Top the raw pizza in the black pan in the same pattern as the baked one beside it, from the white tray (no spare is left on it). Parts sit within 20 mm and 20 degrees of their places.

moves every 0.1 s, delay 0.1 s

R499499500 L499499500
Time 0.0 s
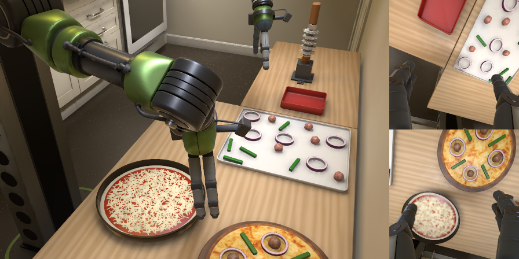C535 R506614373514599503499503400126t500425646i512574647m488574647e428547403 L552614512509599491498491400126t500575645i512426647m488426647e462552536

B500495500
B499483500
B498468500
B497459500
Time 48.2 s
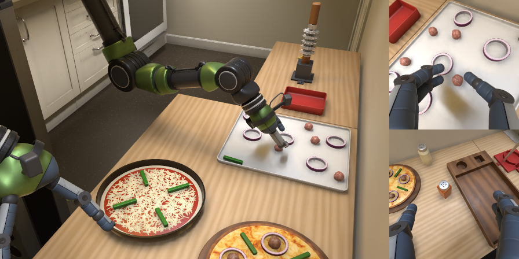C535 R455604327544574449432490427126t500425646i512574647m488574647e391626393 L560648453556577532522523405033t500526646i512475646m488475647e452618496

L500514500
L499511501
L499508501t500495500i500504500m500504500
L499505501t500494500i500510500m500510500
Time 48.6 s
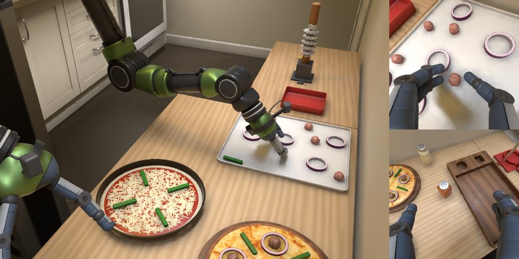C535 R455604327544574449432490427126t500425646i512574647m488574647e391626393 L560653453556577532522523405033t500526646i512475646m488475647e452619496

Lt500494500i500505500m500506500
Lt500494500i500505500m500505500
L500501501t500498500i500501500m500501500
Lt500496498i500504499m500503499
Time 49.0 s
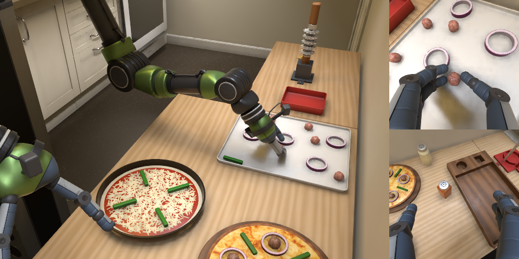C535 R455604327544574449432490427126t500425646i512574647m488574647e391626393 L560654453556577531522523405018t500518646i512483647m488482647e451619496

Lt500498499i500502499
L499496502t500497499i500503499m500504499
L499488501
L495481498500502500500i500501500
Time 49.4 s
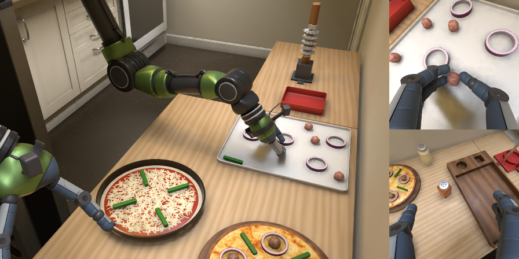C535 R455604327544574449432490427126t500425646i512574647m488574647e391626393 L560654453556577532522523405016t500517645i512485646m488482646e451619496

L487477492500507500500
L475478485500512500500
L464481478500517500500
L456485472500520500500
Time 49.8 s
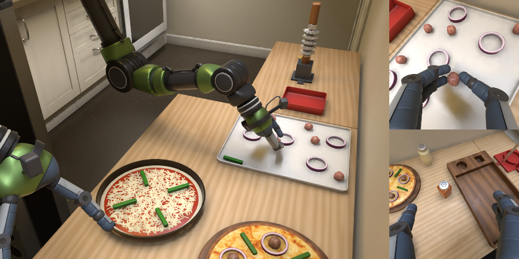C535 R455604327544574449432490427126t500425646i512574647m488574647e391626392 L555647449559577526513523404015t500517645i512486646m488482647e448620497

L451489468500522500500
L448492466500523500500
L447494465500523500500
L446495465500522500500m500504499
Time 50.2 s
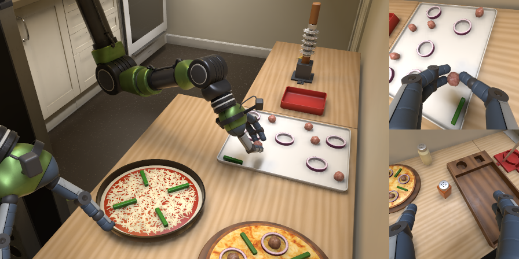C535 R455604327544574449432490427126t500425646i512574647m488574647e391626392 L538643437564576509486523404015t500517645i512486646m488482647e438624499

L446496464500521500500i500501500m500505499
L446498464500521501500
L446499464499521501500t500497499
L446499464499520501500
